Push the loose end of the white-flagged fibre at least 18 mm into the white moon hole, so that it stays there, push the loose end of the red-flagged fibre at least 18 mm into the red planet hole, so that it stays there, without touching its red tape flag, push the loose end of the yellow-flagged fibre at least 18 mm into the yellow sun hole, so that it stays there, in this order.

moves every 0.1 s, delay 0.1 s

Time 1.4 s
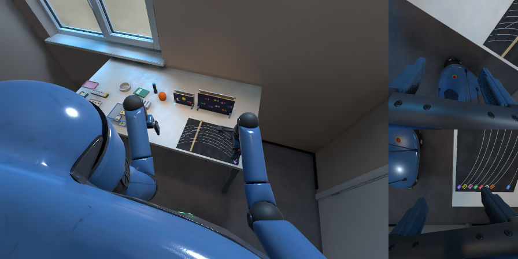C556 R544684348496600505510495599094e548637266 L438683370503600506600497504094e452650293 E531556

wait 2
R501500501501500500500
R502501503502499499500
R502502504503498499500
R503504506505498499500
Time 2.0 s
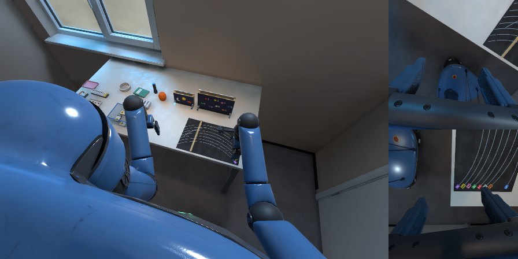C556 R545684349496600507509493599094e548637266 L438683370503600506600497504094e452650293 E531556

R505504508507498498500
R506504509508497497500
R507505510509497497500
R508505512510496496500
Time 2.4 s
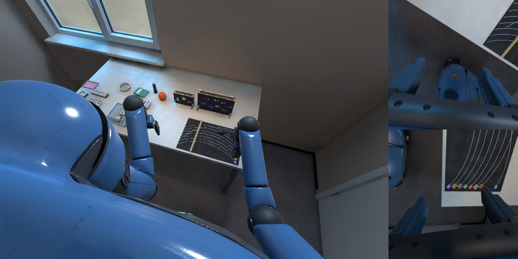C556 R547686353499598518505482598094e548639263 L438683370503600506600497504094e452650293 E531556

R509504513512495495500
R510503514513494494500
R511501515514494493500
R512500516515494492500
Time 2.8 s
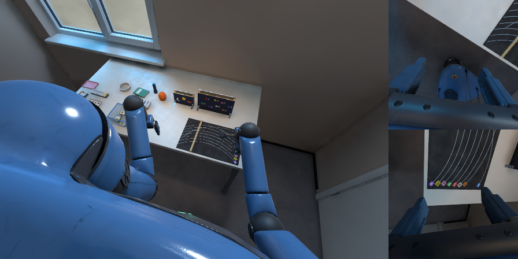C556 R551688359505593535495465593094e549641259 L438683370503600506600497504094e452650293 E531556

R513497516515493491500
R513495515516492490500
R512492514517491488500
R512489513518491487500
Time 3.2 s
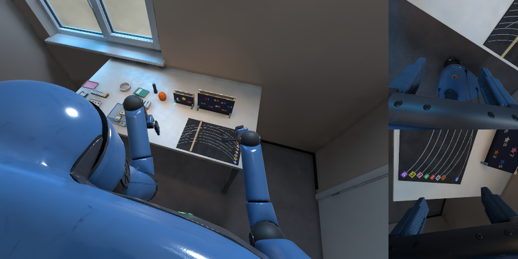C556 R557687366512581557478446581094e549644253 L438683370503600506600497504094e452650293 E531556

R511485511518490486500
R509483509519490485500
R507480507519490483500
R506476504519490481500
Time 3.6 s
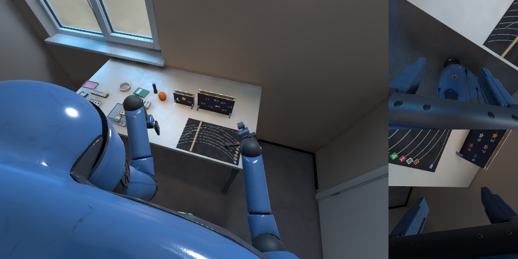C556 R562680371518558579453434559094e549648245 L438683370503600506600497504094e452650293 E531556

R508472501520490479500
R515469497520491476500
R525466493519494472500
R536463489517496466500
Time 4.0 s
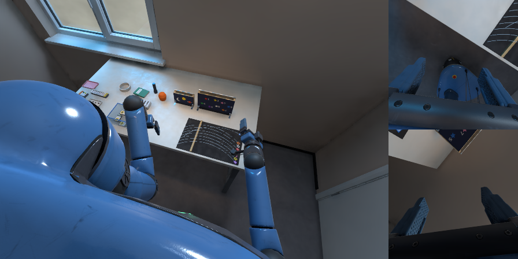C556 R567667370520526595424443532094e550650236 L438683370503600506600497504094e453650293 E531556

R546463483515499460500
R550464477513501455500
R546468473510501452500
R540474469506501450500
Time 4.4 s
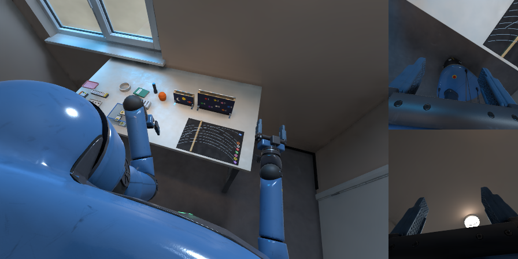C556 R585651362522491597403495522094e552652229 L438683370503600506600497504094e452650293 E531556

R533479466503502449500
R527483466500502447500
R524487467498503446500
R523492468495504447500
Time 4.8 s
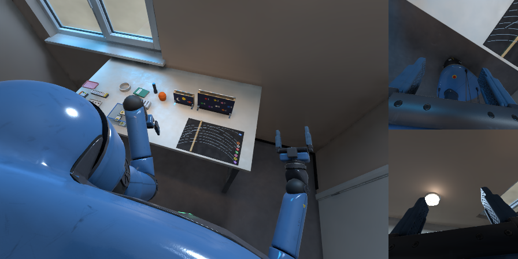C556 R599643348509476597429567524094e553652223 L438683370503600506600497504094e452650293 E531556

R524497469492504448500
R525504468489504449500
R526511467487504452500
R527518465485503455500
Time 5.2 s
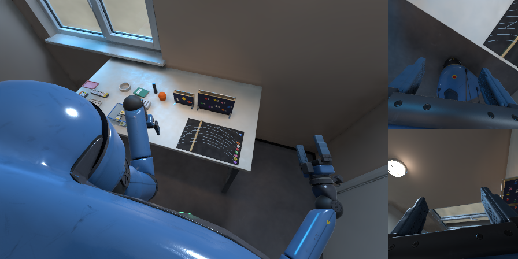C556 R610644333499488599501599512094e553652219 L438683370503600506600497504094e452650293 E531556

R528523462482502458500
R529526459480501463500
R529528455478501467500
R528529452477500470500
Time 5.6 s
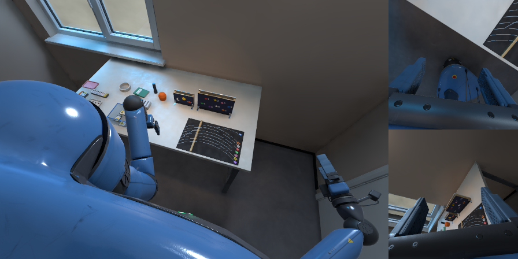C556 R622654315502517599559580485094e552653217 L438683370503600506600497504094e452650293 E531556

R526529450477499474500
R524527448477499479500
R522525446477499483500
R518522446477499485500
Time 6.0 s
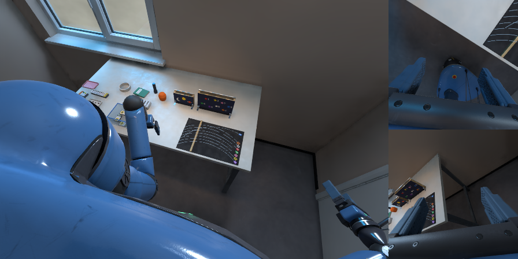C556 R633667292513548587583543464094e551653216 L438683370503600506600497504094e452650293 E531556

R514519448479499488500
R511516451481499491500
R508514454482499494500
R506512457484499496500
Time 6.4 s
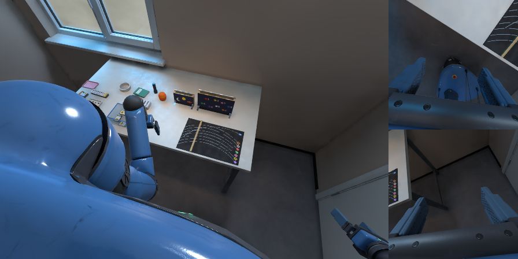C556 R639675268521569569589516457094e550653216 L438683370503600506600497504094e452650293 E531556

R504509462486500497500
R501507468488500498500
R500505474490500499500
R500503479492500499500
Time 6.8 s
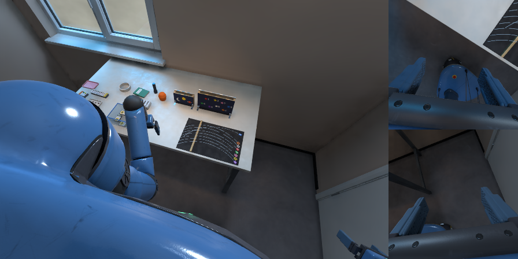C556 R640679252523581554589504456094e549653215 L438683370503600506600497504094e452650293 E531556

R500502485495500500500
R500502491497500500500
R500501496
hold
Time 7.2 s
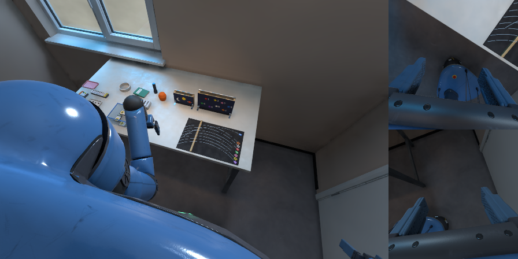C556 R640680246524585548590500456094e549653215 L438683370503600506600497504094e452650293 E531556

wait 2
B501502501
B503508502
B506516504
B510524507
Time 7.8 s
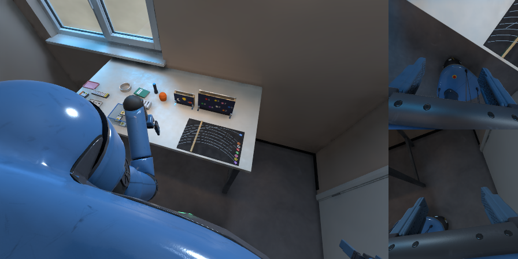C556 R639681247524585548590500456094e548653217 L438682371502600506600497504094e451650294 E531556

B513532510
R498498503499500500500 B515539511
B517545513
B519550515
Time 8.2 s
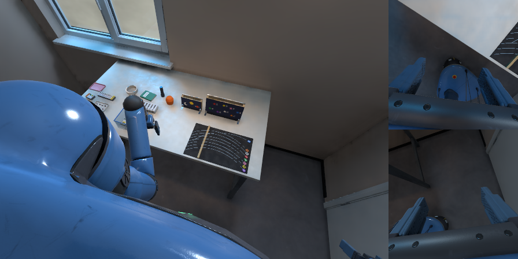C556 R639681250523585548590500456094e549654219 L437684373502600506600497504094e452651296 E531556

R499500500 B521555516
L499500500 B522558517
B523562518
B524563519
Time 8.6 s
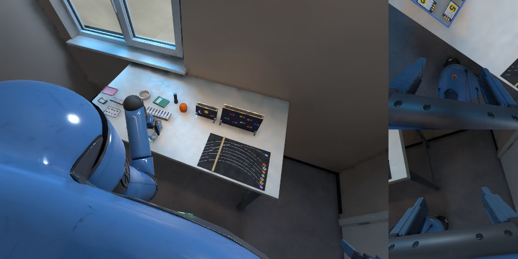C556 R643684251522585548591500458094e553656218 L439685370502600506600497506094e454653293 E531556

B525564519
B524564518
B524563518
B523560518
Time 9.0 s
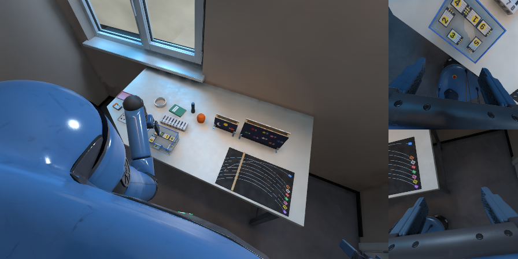C556 R641683249523585548590500457094e551655217 L438685371503600506600497505094e453652293 E531556

B522557517
B520553515
B518548514
B516542513
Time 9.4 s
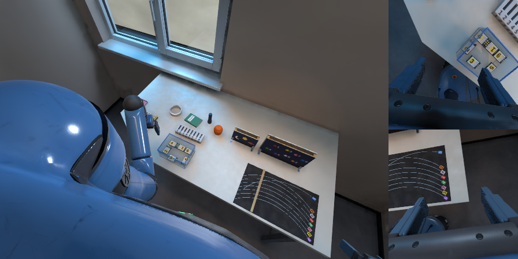C556 R640681249523585547590500456094e549653218 L437683372503600506600497505094e452650294 E531556

B514535511
R501500498 B511528508
B508520506
B505513504
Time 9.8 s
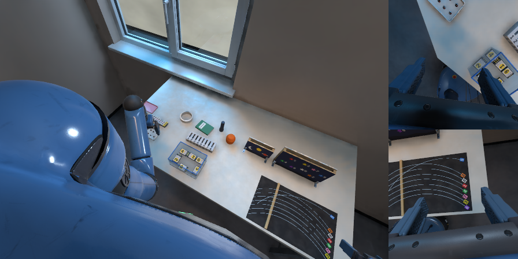C556 R644679249523585547590500456094e554652217 L441682371503600506600497505094e456649293 E531556

hold
hold
hold
hold
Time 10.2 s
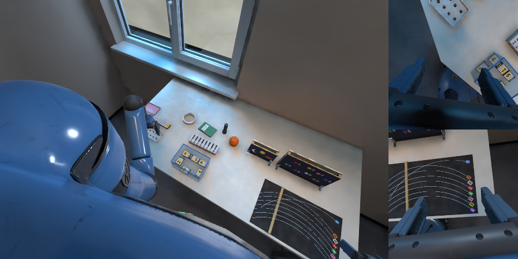C556 R640682248523585547590500456094e549654217 L438684372503600506600497504094e453651294 E531556

hold
hold
E498500
E482501
